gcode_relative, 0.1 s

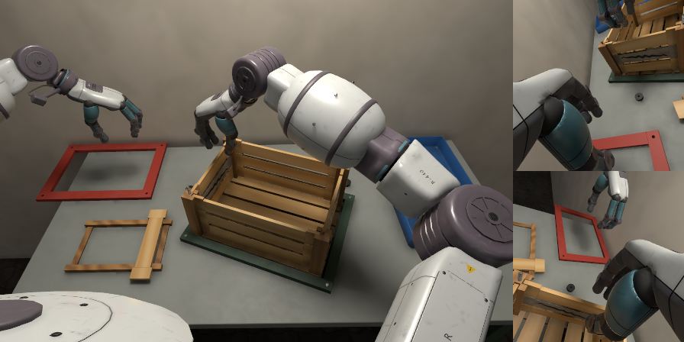R 740 156 229, 0 0 -100, 22 97 0, 35, tips 21 30 153, 30 86 154, 5 85 154. L 722 464 202, 0 0 -100, -64 76 0, 60, tips 21 -18 153, 29 -98 155, 5 -98 155. Base. Camera 191 -175 764, 65 27 -71, 36 -93 -3

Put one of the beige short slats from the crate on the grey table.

T1 G91 G1 X-4.3 Y5.1 Z-7.1 A0.1 B0.1 C3.0 S35.1
T2 G91 G1 X0.0 Y0.0 Z0.0 A0.0 B0.0 C0.0 S60.4
